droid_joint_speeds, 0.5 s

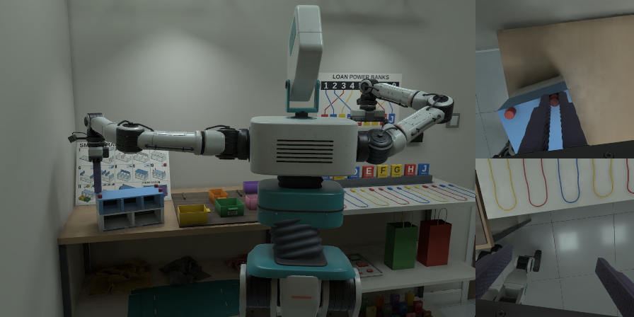R joints 129 57 -106 101 -66 103 -136, 419 -301 1138, 0 0 -100, 0 -100 0, 128. L joints 76 106 -72 67 -89 95 70, 209 749 1004, 0 1 -100, 95 31 1, 14. Torso joints 386. Base. Camera -1283 133 1416, 98 5 -19, 6 -100 1

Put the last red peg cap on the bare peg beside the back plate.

[0.00, 0.00, 0.00, 0.00, 0.00, 0.00, 0.00, 0.00, 0.00, 0.00, -0.03, 0.00, 0.02, -0.03, 0.00, 0.81, 0.000, 0.000, 0.000, 0.000]
